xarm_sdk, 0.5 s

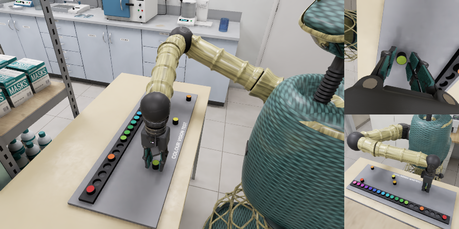R 500 179 905, 1 -1 -100, 100 7 0, 36. Camera 315 646 1486, 22 -77 -60, -95 -31 4
arm.set_servo_cartesian([499.9, 178.8, 904.5, 179.7, 0.6, 93.9])
arm.set_gripper_position(270)

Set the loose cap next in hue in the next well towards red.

arm.set_servo_cartesian([499.8, 179.4, 904.4, 179.7, 0.6, 93.9])
arm.set_gripper_position(0)
